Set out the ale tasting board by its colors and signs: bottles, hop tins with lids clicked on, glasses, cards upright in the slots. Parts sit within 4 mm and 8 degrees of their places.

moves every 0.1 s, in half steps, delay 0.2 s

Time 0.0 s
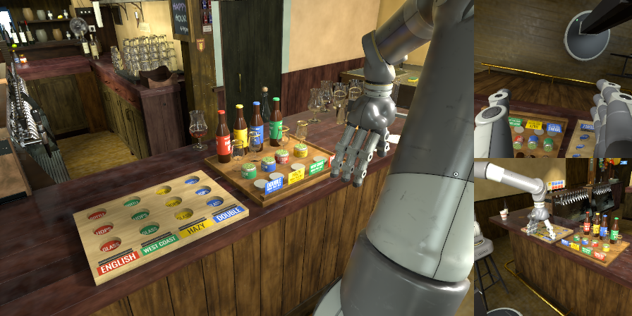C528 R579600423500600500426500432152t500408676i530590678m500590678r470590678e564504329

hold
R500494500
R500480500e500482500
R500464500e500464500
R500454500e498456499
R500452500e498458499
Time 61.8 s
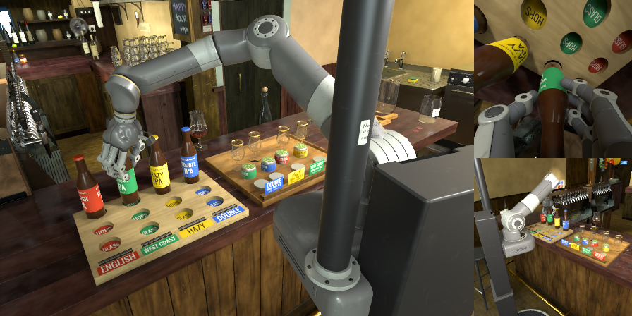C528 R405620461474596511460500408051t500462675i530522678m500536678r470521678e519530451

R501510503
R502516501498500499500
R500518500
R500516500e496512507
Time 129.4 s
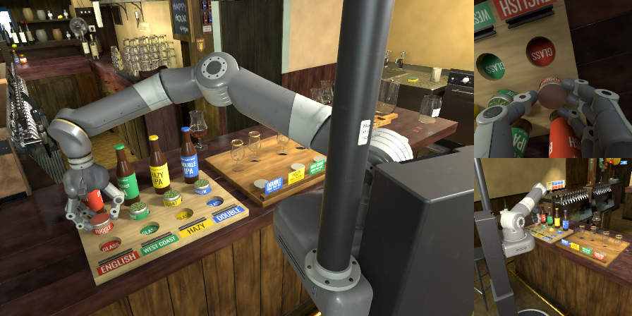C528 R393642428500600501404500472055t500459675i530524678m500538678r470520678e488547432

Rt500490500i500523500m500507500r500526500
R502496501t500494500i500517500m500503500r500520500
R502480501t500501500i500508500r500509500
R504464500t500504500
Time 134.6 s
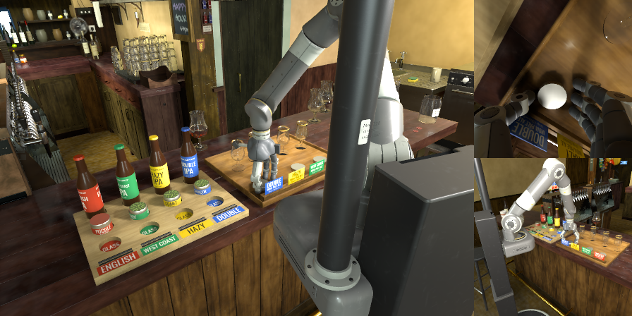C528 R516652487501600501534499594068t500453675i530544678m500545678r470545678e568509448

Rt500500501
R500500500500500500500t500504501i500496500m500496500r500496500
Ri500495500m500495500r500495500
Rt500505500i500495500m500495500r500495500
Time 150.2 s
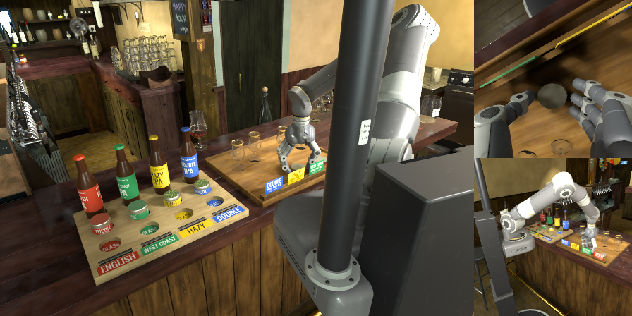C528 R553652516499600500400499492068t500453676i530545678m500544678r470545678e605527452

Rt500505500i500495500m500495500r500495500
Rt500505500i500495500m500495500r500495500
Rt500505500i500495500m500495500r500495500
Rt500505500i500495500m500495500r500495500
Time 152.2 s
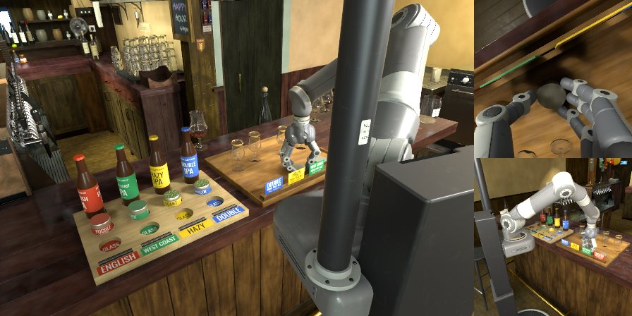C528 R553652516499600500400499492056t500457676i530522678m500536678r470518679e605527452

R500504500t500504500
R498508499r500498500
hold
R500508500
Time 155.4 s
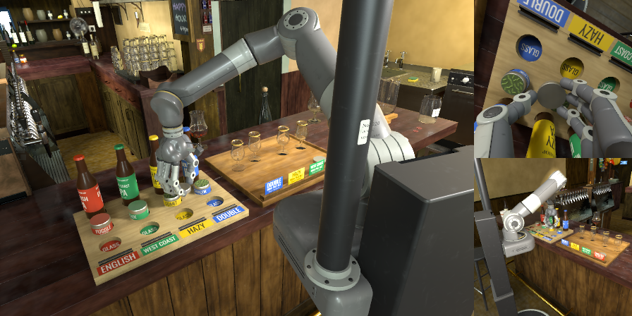C528 R446636459500600498447499415054t500458676i530521678m500536678r470519678e539526459

R491512504502498501500
R499504502
hold
hold
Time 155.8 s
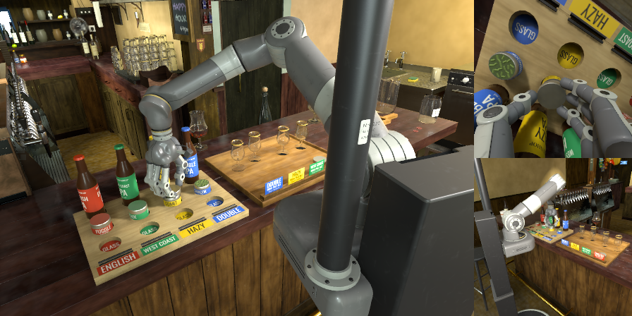C528 R440639460500600499452499413054t500458676i530521678m500536678r470519678e531531459

hold
R499500497
R496502494502500501500
R497510496
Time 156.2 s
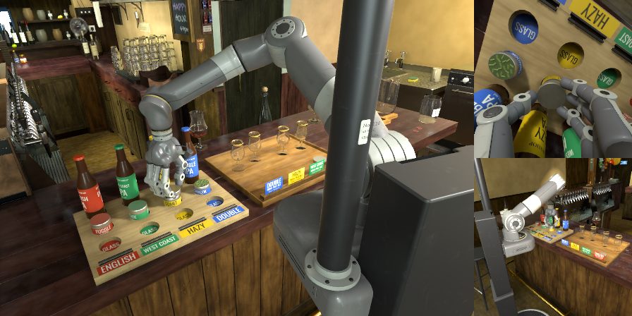C528 R440639460499600499451499413054t500458676i530521678m500536678r470519678e531531459

R500516500
R502518501
R500516500
hold
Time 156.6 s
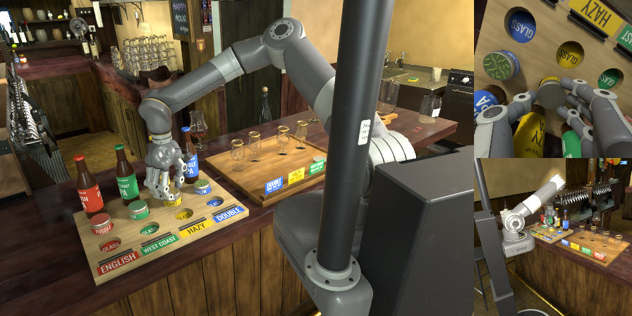C528 R439641459499600500452500413054t500458676i530521678m500536678r470519678e530532459

R501506498
hold
hold
Rt500506499m500498501r500497499
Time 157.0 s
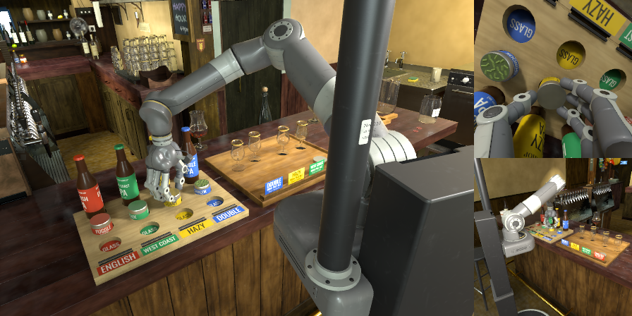C528 R439642459499600500452500413054t500458676i530521678m500535677r470519678e530533459

R500506500t500515497i500494499m500494500r500493497
R500512500t500524494i500489497m500488498r500488495
R500520500t500528492i500487496m500486497r500486495
R500524500t500528492i500487496m500486497r500486495
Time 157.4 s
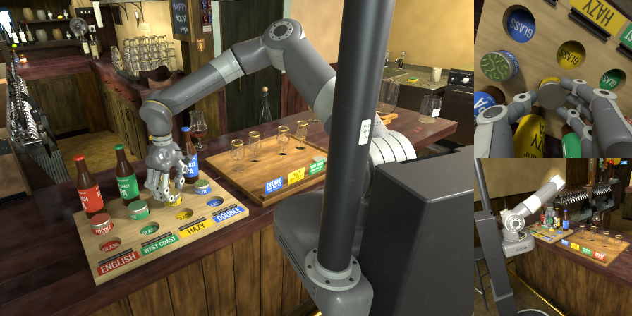C528 R439642459499600500452500413052t500459676i530520678m500535678r470518678e530533459

R500530500i500486495m500486497r500487496
R500534500
R500538500
R500540500
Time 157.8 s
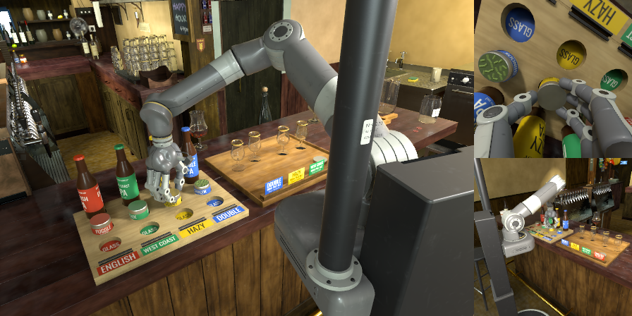C528 R439643459498600500451500413051t500460675i530519677m500534677r470517677e530533459

R500536500
R500526500
R500514500e504510506
R502502501
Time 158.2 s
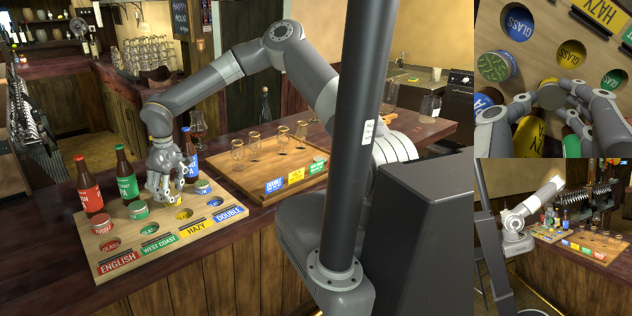C528 R439643459498600501451500413051t500459675i530518676m500534677r470516677e529533459

R500492500
R500492500
hold
hold
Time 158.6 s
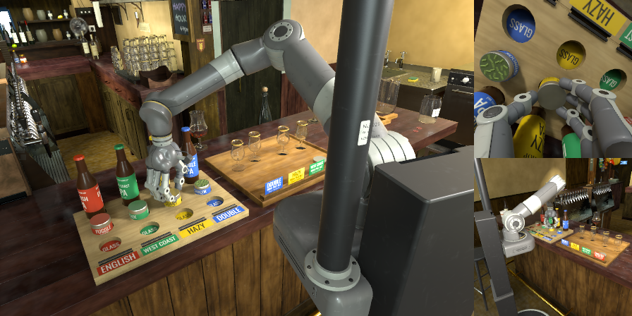C528 R439642459499600500451500413051t500460675i530519677m500535678r470518678e530533459

hold
R501502498
R501504498t500520495i500489496m500489497r500489496
Rt500507499i500496499m500496499r500496499
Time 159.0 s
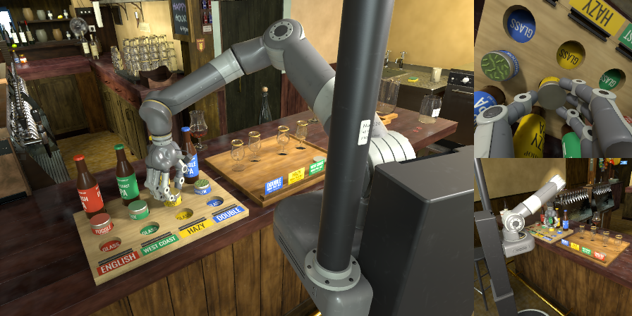C528 R439642459499600500452500413051t500460675i530519677m500535678r470518678e530533459

R500500500t500499500i500501500m500501500r500501500
R500498500t500498500i500502500m500502500r500502500
Rt500498500i500503500m500504500r500504500
Rt500497500i500504500m500504500r500504500
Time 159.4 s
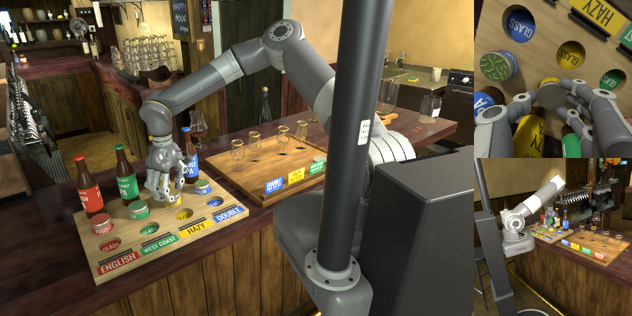C528 R439643459499600500452500413054t500458675i530520678m500536678r470519678e530533459

Rt500488500i500521500m500511500r500520500
Rt500490500i500525500m500508500r500522500
R500496500t500495500i500524499m500504500r500525499
R502480501t500501500i500509499r500512499
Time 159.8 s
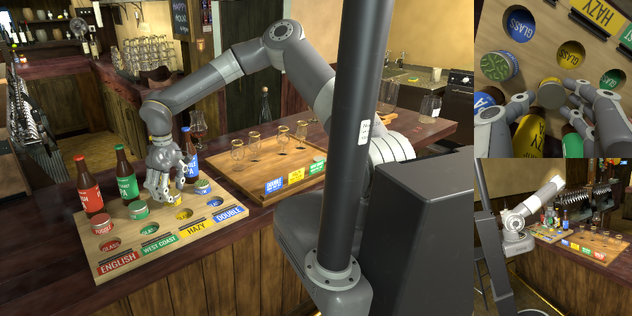C528 R439642459499600500452499413067t500452675i530531678m500543678r470529678e530533459

R505462503t500505500i500501500r500504500
R524456510500506500500
R546462521500512500500
R570478538500516500500e566476507
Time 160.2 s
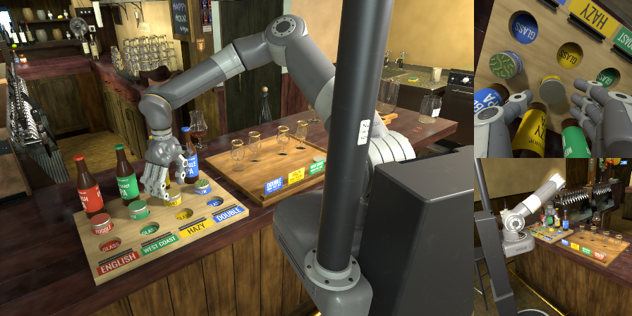C528 R440637460499600500451499413070t500451675i530546677m500545678r470546678e532530458

R588496547498520499500
R597504551498524499500
R598502550498524499500
R596502549500522500500e580484498
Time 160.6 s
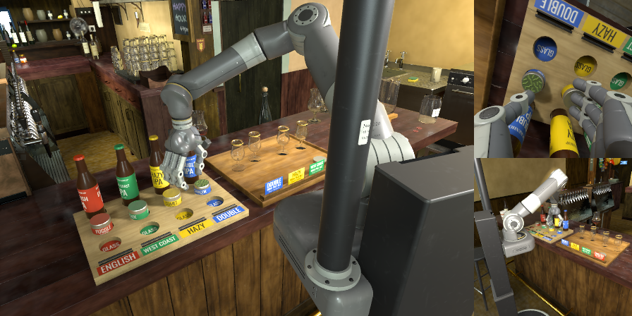C528 R457633469499600500439499421068t500453675i530545678m500545678r470545678e545524459

R596504549500524500500e576488496
R600504551498524499500e572486491
R598504550499524497500e566486489
R596504549501522498500e563490487
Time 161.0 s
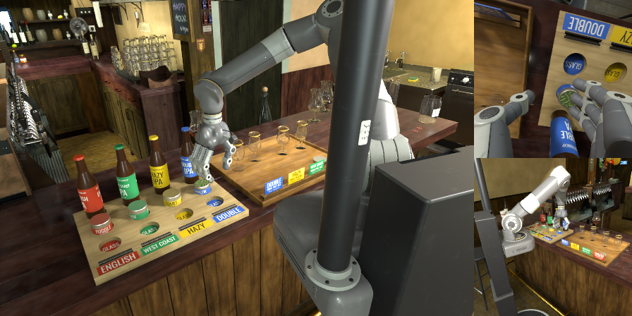C528 R479634480498600500426499433068t500453675i530545678m500545678r470545678e563520458

R595502551500522500500e562492484
R598502550500524500500e558492482
R598504550501524498500e556494483
R598504550501522498500
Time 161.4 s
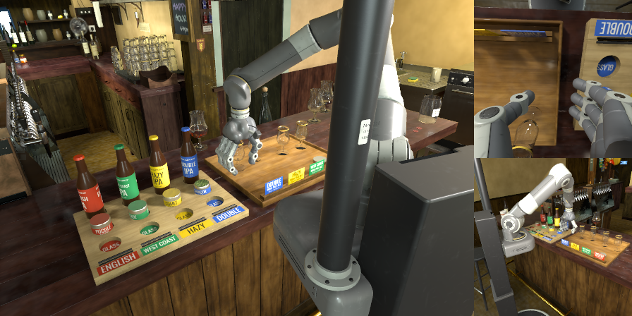C528 R498634489498600500416499445068t500453675i530545678m500545678r470545678e578517455

R595502551498522499500
R595502551498524499500
R598504550500524500500e546506485
R598504550501524498500e545510487
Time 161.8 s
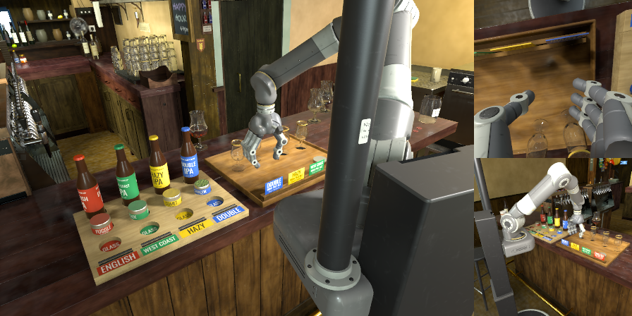C528 R522635502498600500407498464068t500453675i530545678m500545678r470545678e590516451

R598504550501524498500
R595502551500522500500
R595502551500522500500
R596504549501524498500
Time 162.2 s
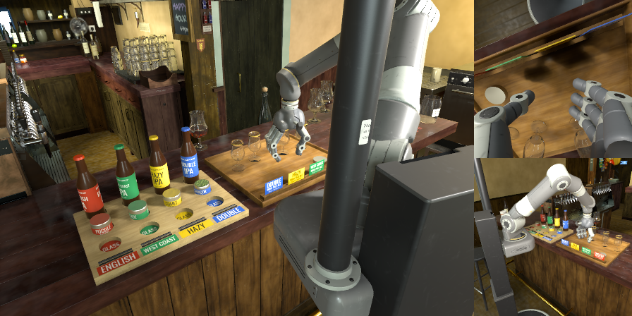C528 R544636513498600500402499481068t500453675i530545678m500545678r470545678e600518448

R596504549501524498500e530520497
R593504547500522500500e531524500
R586504543500520500500e523522503
R562510532501514498500e515518505
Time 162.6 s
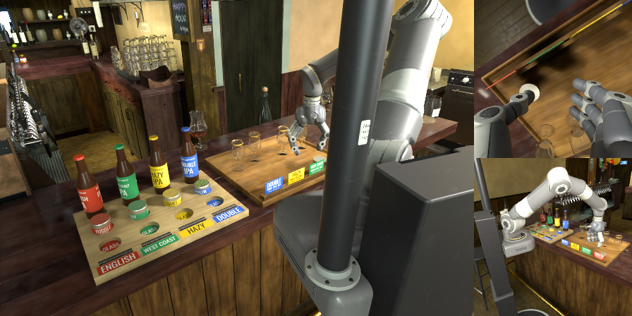C528 R566636524498600500400498499068t500453675i530545678m500545678r470545678e607522447

R534514517501508498500
R513510509501504498500
hold
hold
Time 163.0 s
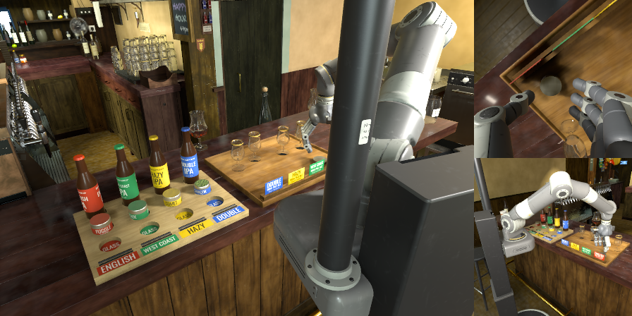C528 R578639530498600500400498509068t500453675i530545678m500545678r470545678e611526448

hold
hold
hold
hold
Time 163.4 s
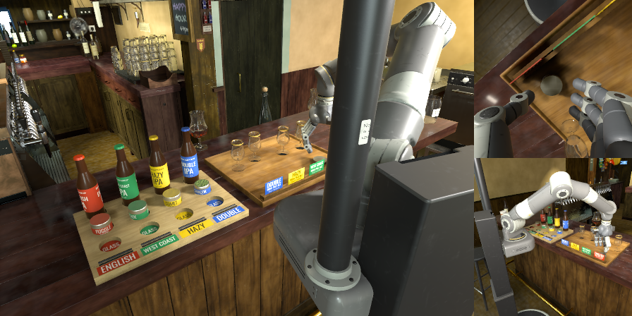C528 R578639531499600500400499509068t500453675i530545678m500545678r470545678e611526448

hold
hold
R500520500
R502540501
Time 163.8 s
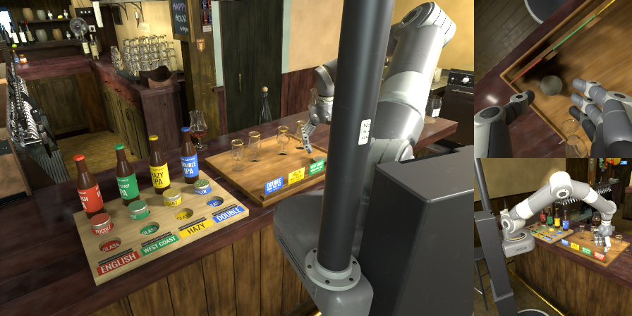C528 R578639531499600500400499509068t500453675i530545678m500545678r470545678e611526448

R502550501
R502550501
R501540498
R501526498
